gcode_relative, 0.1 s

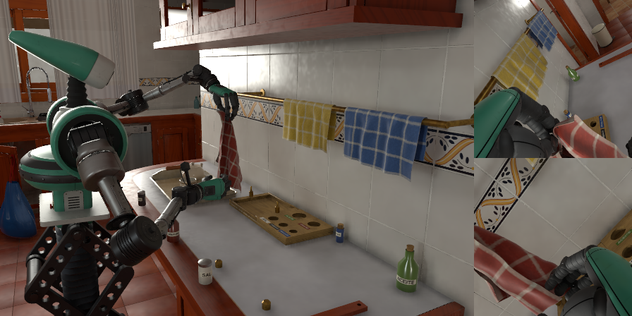R 466 -28 182, 47 88 -1, 88 -47 0, 29, tips 15 25 124, 21 69 125, 4 69 125, -12 69 122, -28 72 110. L 528 10 396, 8 -25 -96, -32 91 -27, 0, tips 12 -53 119, 23 -57 126, 3 -58 126, -13 -50 122, -28 -52 109. Base. Camera -86 -1313 591, 43 87 -23, 90 -45 -1

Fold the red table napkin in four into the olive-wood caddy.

T1 G91 G1 X2.6 Y4.1 Z0.2
